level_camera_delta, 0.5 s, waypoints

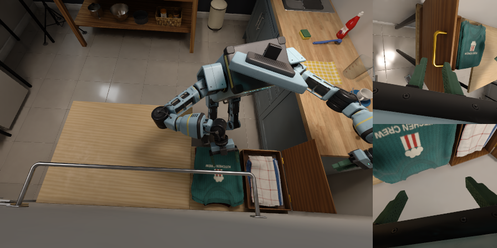R 235 890 194, 27 74 -61, 96 -24 13, 110. L 752 807 152, -53 82 -21, -85 -50 20, 30. Base. Camera 1131, 3 91 42, 100 -4 0

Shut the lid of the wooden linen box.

R500500500 L479546482501500512497 B500500500
